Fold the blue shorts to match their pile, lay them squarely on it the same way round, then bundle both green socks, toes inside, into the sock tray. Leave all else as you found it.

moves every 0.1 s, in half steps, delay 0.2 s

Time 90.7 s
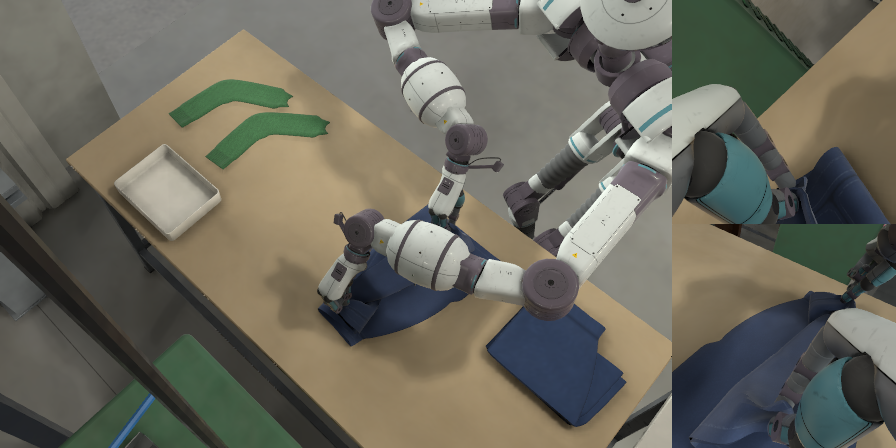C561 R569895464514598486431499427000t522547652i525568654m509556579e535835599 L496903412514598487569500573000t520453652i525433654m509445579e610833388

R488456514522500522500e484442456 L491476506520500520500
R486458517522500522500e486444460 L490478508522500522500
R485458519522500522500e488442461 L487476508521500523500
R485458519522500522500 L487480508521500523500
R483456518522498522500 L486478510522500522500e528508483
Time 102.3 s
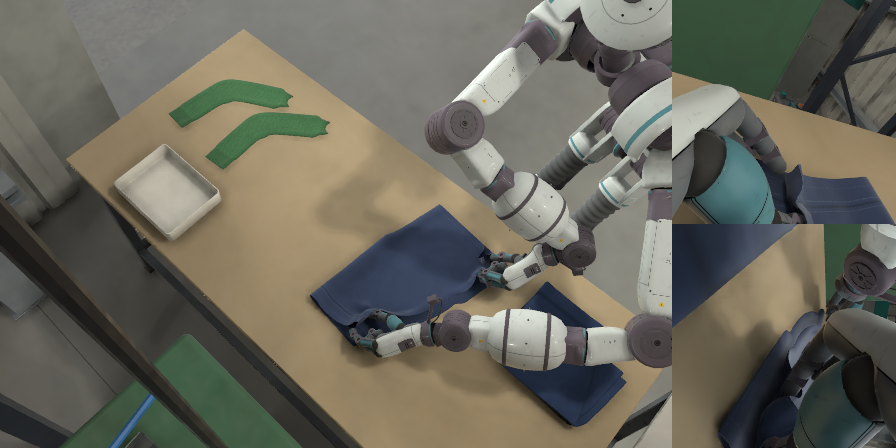C561 R598913440444564552432500427027t521525653i522591655m509554593e565820489 L510913400437550559568500573027t522475653i522409655m509446593e674864370

R527492477491500489500e495528511 L532492471492500490500
R532486473486500486500e493528514 L538484465489500488500
R528478476483500482500e482534527 L543478461486500486500
R519468482482500481500e472538539 L543472461482502483500
R512454489480500480500e466536547 L538460465479504481500
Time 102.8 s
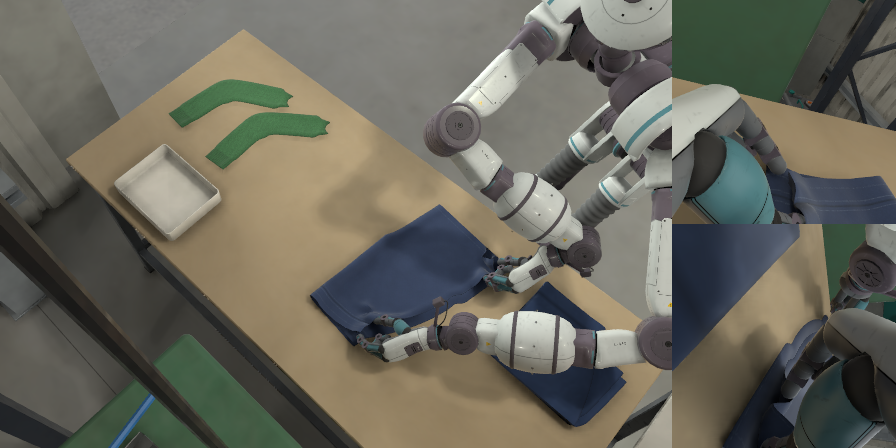C561 R603912435449571548431500427027t521525653i522591655m509554593e564826491 L516912395440556556568500573027t522475653i522409655m509446593e678857366

R508444496480500480500e464528551 L532452471476506482500
R504434498482500481500e465516549 L525448476474508481500e504426479
R500434500483500482500 L522452478474508481500e501438484
R493436503484498485500 L517458485478508483500e498450489
R487442508487498487500 L514468486479508484500
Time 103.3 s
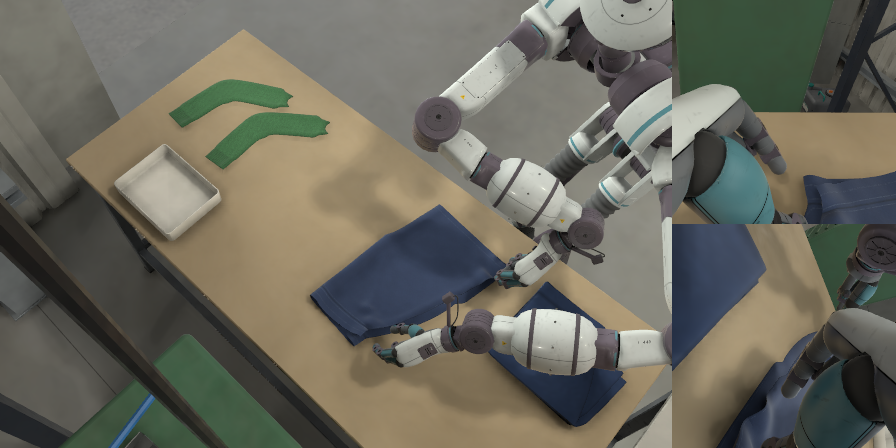C561 R607900432463586535431500427027t521525653i522591655m509554593e556833502 L526903386451574546571503571027t522475653i522409655m509446593e682839359

R473444518489496488500 L512470489483508486500
R455446528492496487500e450470572 L509474489484508487500
R436446542492496487500e439424589 L509474489483508489500
R425446548492496490500e440388597 L508476491483510489500
R417448553492496490500e444404617 L509478494484510487500
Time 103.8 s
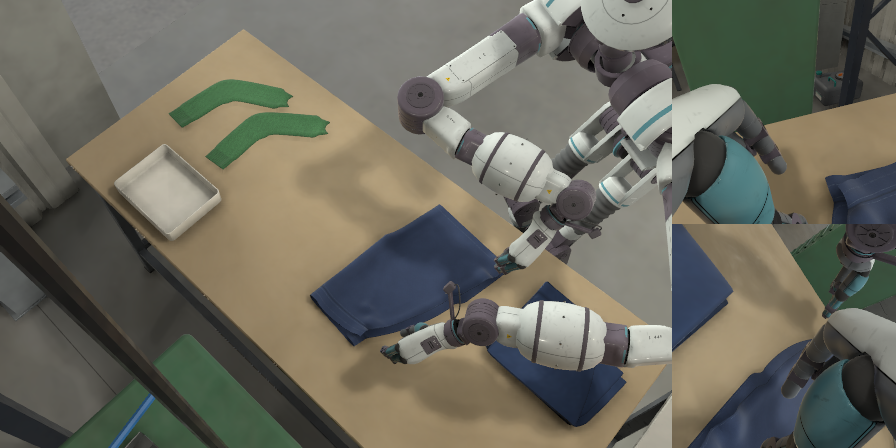C561 R602885435474593524433500425027t521525653i522591655m509554593e546828516 L530895382464587534576506565027t522475653i522409655m509446593e682830357

R413454555492496487500e450446637 L508482496486508488500
R408464559493496486500e458480647 L505484496486508488500
R406470558492496487500e469490648 L502486497483508489500
R412482552492496490500e480512638 L502484497485508490500
R420490548494496491500e490524628 L502488497488508489500
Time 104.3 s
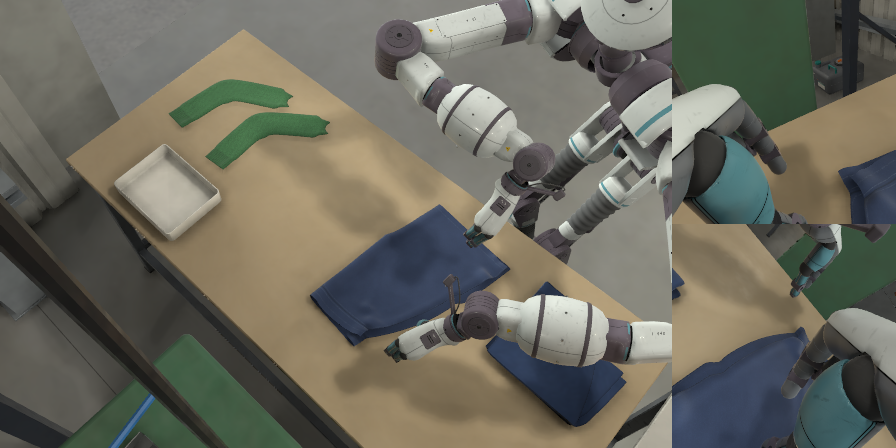C561 R582873448482597516437501423027t521525653i522591655m509554593e532810547 L533890380475594524581507558027t522475653i522409655m509446593e681826357

R424500546496496492500e497524613 L502492497491506492500
R422500542496496495500e501508606 L501490498493506493500
R423502540496494495500e506504600 L503492499493506493500
R423498540495494497500e509500599 L501488498493506496500
R424502543496494495500 L501492498494506494500
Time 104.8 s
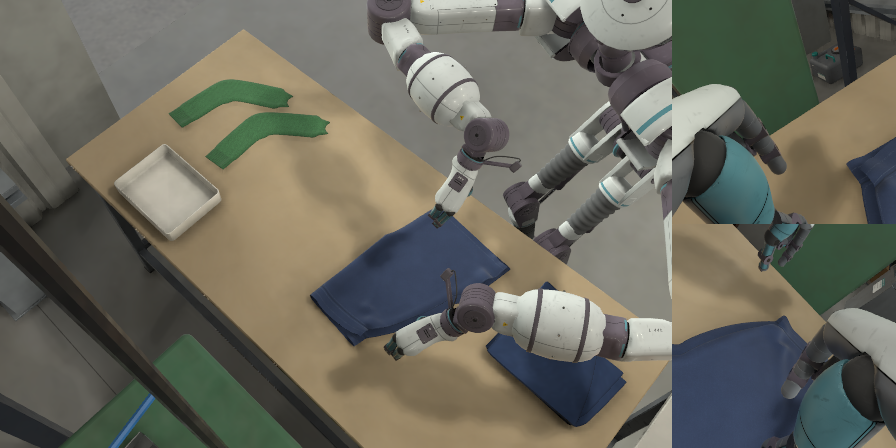C561 R561871460489599511440502420027t521525653i522591655m509554593e529814579 L534887379484597516585506552027t522475653i522409655m509446593e678823357

R421502543496494495500 L501492498494506494500
R419502542496496495500 L501492498494506494500
R419504542496496495500e518500577 L501494498493506493500
R419506540496494495500e519498565 L501494498493506493500
R417506541495494497500e520500564 L500494500493506496500
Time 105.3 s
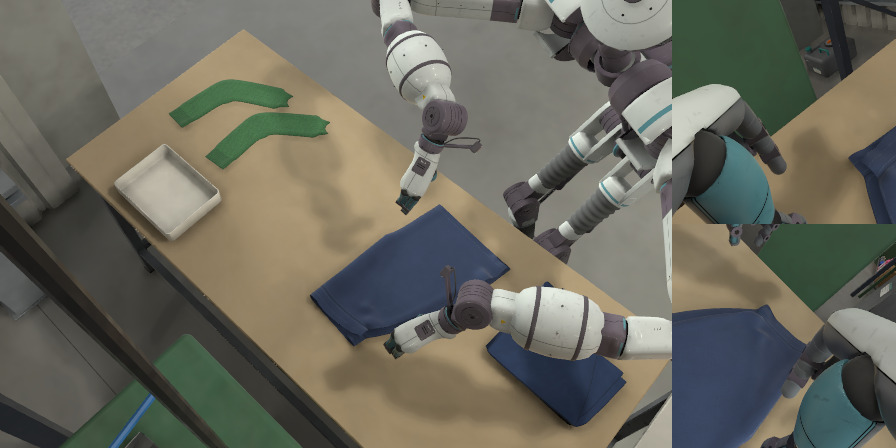C561 R541871470493600507444502417027t521525653i522591655m509554593e533814602 L535885378489599511588504547027t522475653i522409655m509446593e676822357

R417508541495494497500e520504557 L501496498494504494500
R415508542496494495500e519504551 L500496500494506494500
R413508541496494495500e517502543 L500494500494506494500
R414512539496496495500e515502536 L500498500493506493500
R425512534497496498500 L500498500493504496500
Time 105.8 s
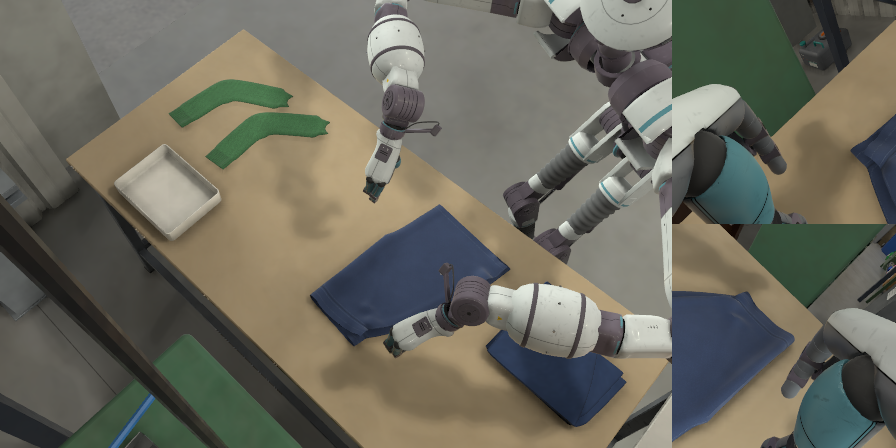C561 R522872480496600503448501414027t521525653i522591655m509554593e537814617 L535884378495600506591502542027t522475653i522409655m509446593e674821357

R438510528497496498500 L499500502495504497500
R454508522 L500500500498502496500
R466504516498498499500 L500500500498502496500
R481502507
R493502503
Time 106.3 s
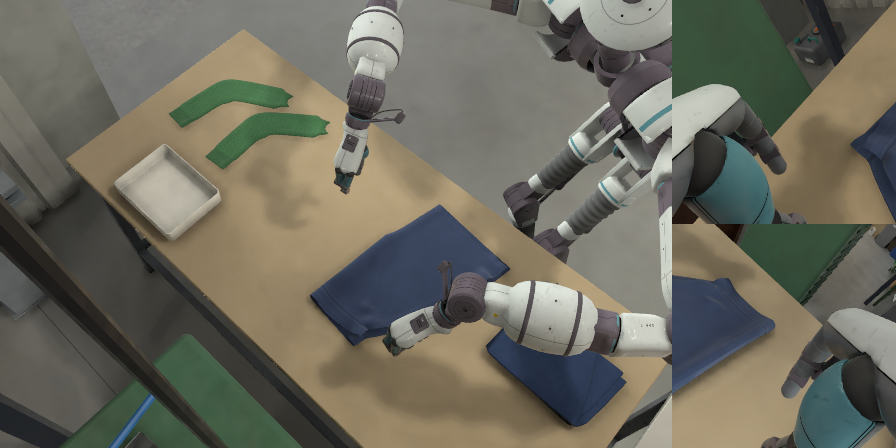C561 R502875489500600500452500412027t521525653i522591655m509554593e540816623 L535883378499600501592500538027t522475653i522409655m509446593e672820357

hold
hold
hold
B502497504
B505491511
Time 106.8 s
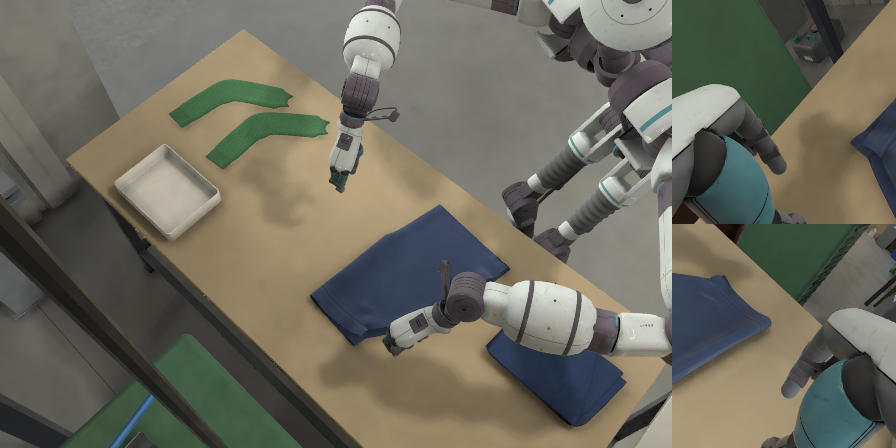C561 R500876490500600500453500412027t521525653i522591655m509554593e540816624 L535883378500600500593500538027t522475653i522409655m509446593e672820357

B509484521
B513477528
B516472535
B518468540
B520466544
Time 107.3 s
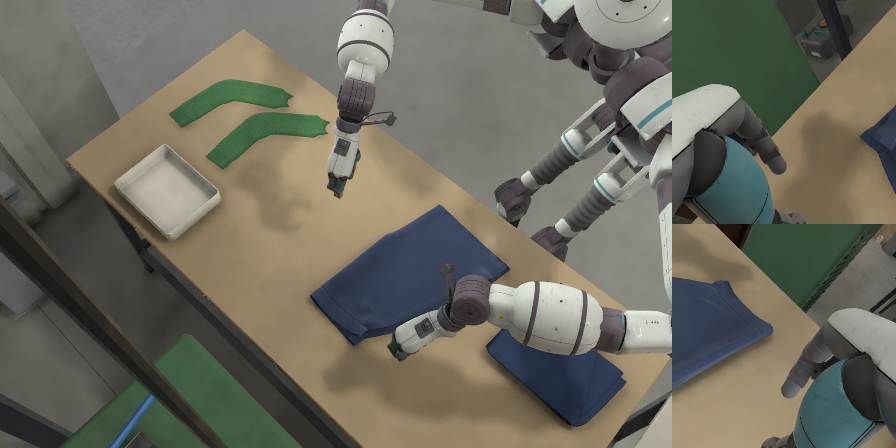C561 R497875484500600500457500410027t521525653i522591655m509554593e531816620 L538883374500600500591500542027t522475653i522409655m509446593e675820361

B521465545
B521465546
B520465544
B519468541
B517472536
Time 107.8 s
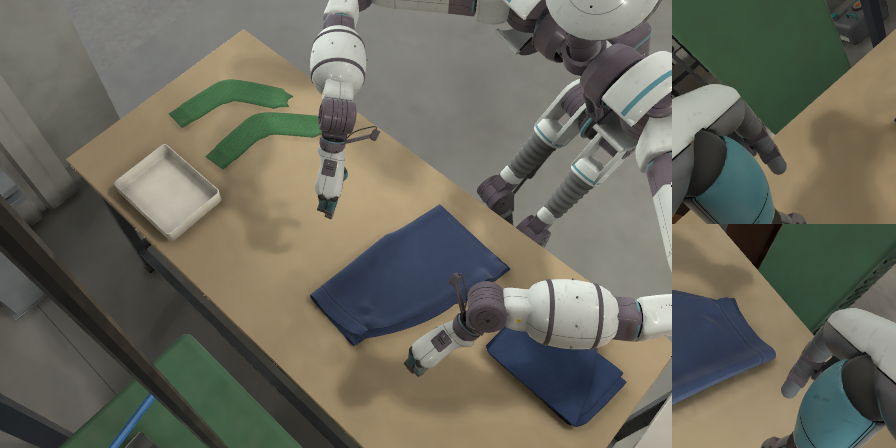C561 R490876468500600500471500404027t521525653i522591655m509554593e503816608 L547883366500600500583500556027t522475653i522409655m509446593e685820373

B514477530
B510482522
L502500499 B506489514
hold
hold
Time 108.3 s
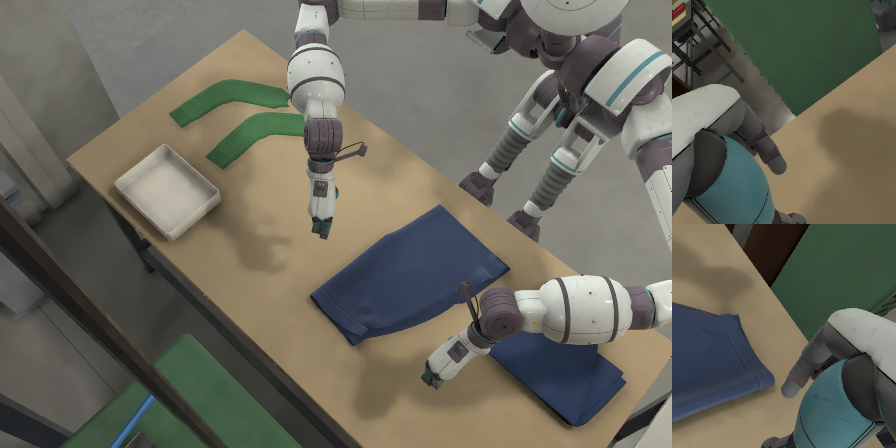C561 R486876455500600500483500401027t521525653i522591655m509554593e482816595 L555883359500600500576500565027t522475653i522409655m509446593e691820383

hold
hold
hold
hold
hold
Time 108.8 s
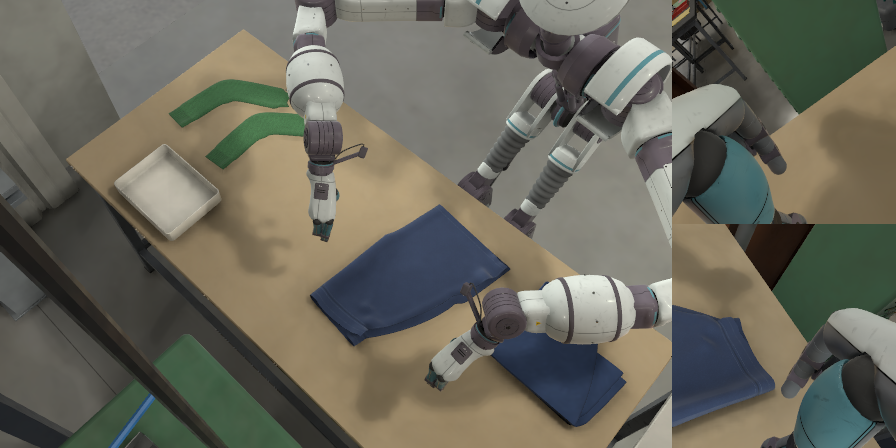C561 R486875453500600500484500401027t521525653i522591655m509554593e481816593 L556883359500600500575500566027t522475653i522409655m509446593e692820384

hold
hold
E491500
E472500
E453500
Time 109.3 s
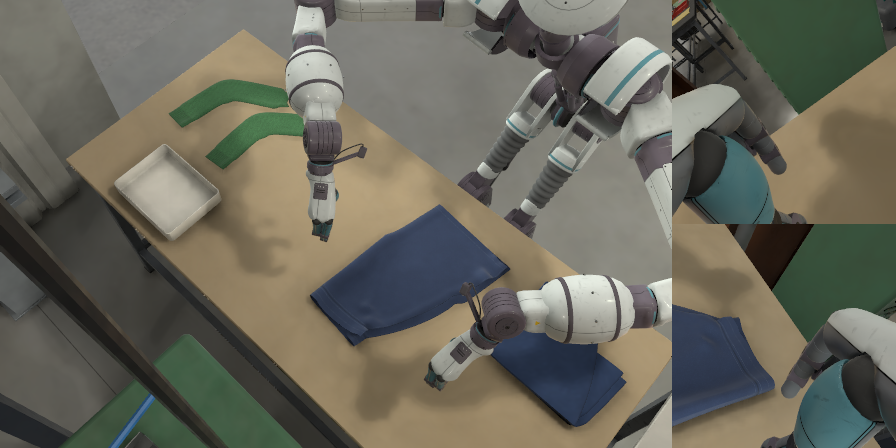C561 R486876454500600500484500401027t521525653i522591655m509554593e481816593 L556883359500600500575500566027t522475653i522409655m509446593e692820384

E449500
hold
hold
hold
hold
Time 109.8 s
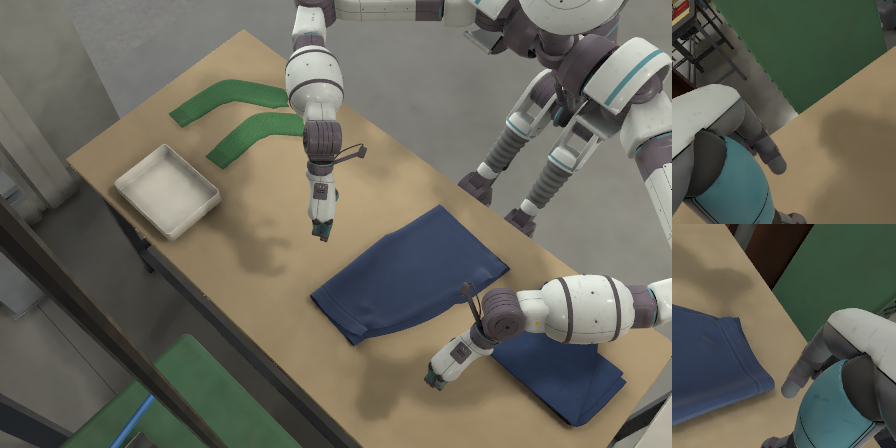C561 R486876454500600500484500401027t521525653i522591655m509554593e481816593 L556883359500600500575500566027t522475653i522409655m509446593e692820384

hold
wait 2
R498500499500498500500 L497500500500504500500
R498500499501496498500 L495500503501508498500
R497502497501494498500 L489500506503514500500
R497502495501492496500t500501500 L487502510503520500500
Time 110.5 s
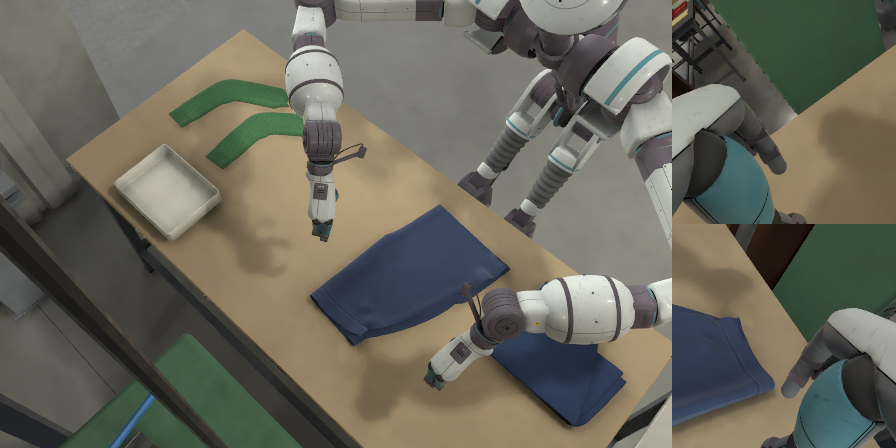C561 R486876453500600500485500401027t521525653i522591655m509554593e481816593 L556883359500600500576500565027t522475653i522409655m509446593e692820384

R494504492501490496500 L482502511504524498500
R494504489501488496500 L478502513504528498500t500499500i500501500
R490508487504486495500i500499500 L473504516507534498500t500497500i500504500m500499499
R489512485505484494500t500501500 L467508519507538498500t500499500i500501500m500499500
R489514482504484493500 L463508521507540498500t500498500i500503500
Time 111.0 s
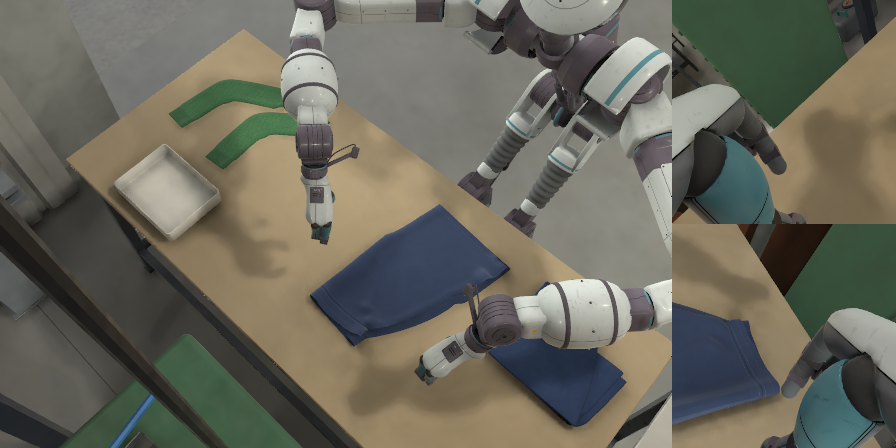C561 R485876452503600502493502400026t521526653i522591655m509554593e480817591 L552883362502600503588497548026t522474653i522410655m509446593e689820384

R490516481502484494500i500499500 L461510524507540498500t499500500i500499500
R487516481502484494500 L461510527507540498500e453508496
R489518480502482494500t500501500i500499500 L460512529507540498500i500499500e444508497
R490522478502482494500 L457512529507542498500e440512499
R491524477502484494500i500499500 L455514530507542498500t500499500i500501500e436518500
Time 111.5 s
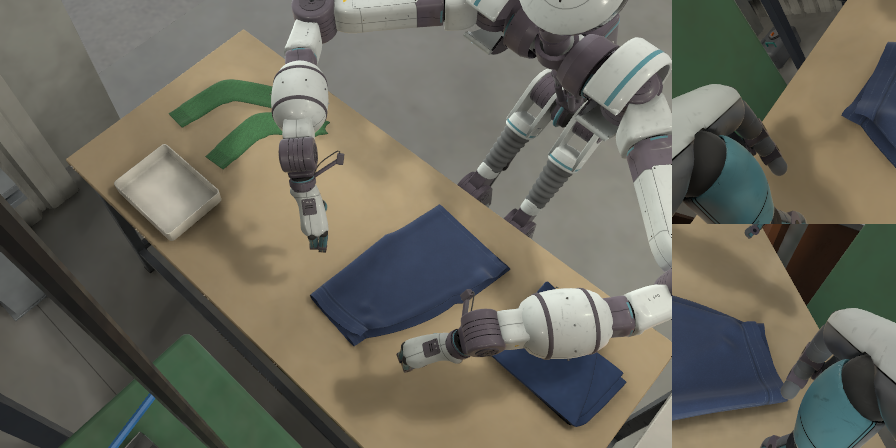C561 R482880447508600506508505400025t522526654i522590655m509554593e480820584 L542886369506600508599493514025t521473653i522411655m509445593e679823383

R490524475504484493500 L455516530507540498500e429522502
R488524474504484493500 L454516532507540498500e427520505
R489524472502482494500 L453516533508540497500
R489528472504480493500 L452518535508540497500
R491530468503476490500 L449522535511538496500
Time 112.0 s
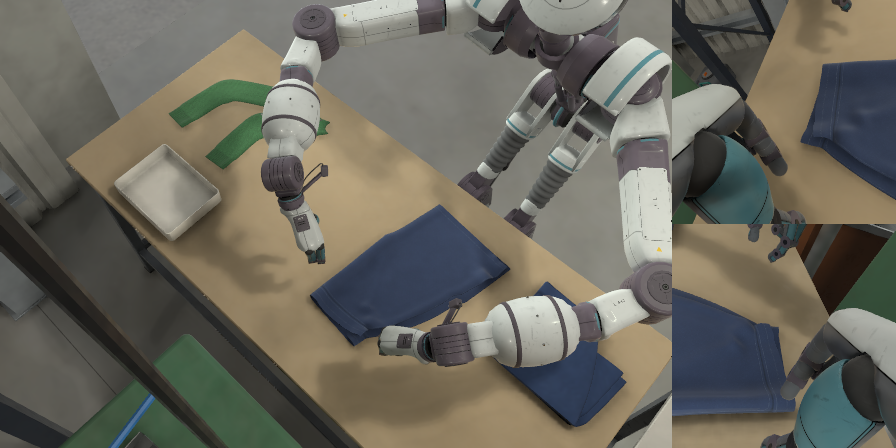C561 R480886441513599510524507403024t522527654i522589655m509554593e481824573 L531889377511599511597492477023t521472653i522411655m509445593e662827383

R493536462503472487500e519524416 L447530537514538496500
R497542455502468486500e527528402 L443538538517538496500
R498544451502468486500e534528390 L441540541515536497500
R501546453503472487500 L443540541514534496500
R501540456502476489500 L450536536511530496500
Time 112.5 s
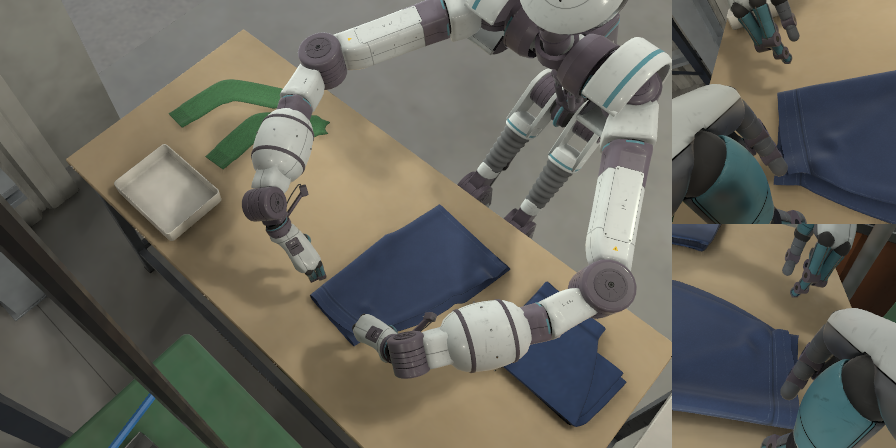C561 R478895432520597516547505412024t522527654i522589655m509554593e485831553 L518896386518597518583494445023t521472653i522411655m509445593e638833388

R501532462501480493500 L457530532510524498500
R502530470501482493500 L467528527507520498500
R501522477501486496500 L475520520504516498500
R502516483501492498500 L483514514504512498500
R502508491502496501500 L491506508
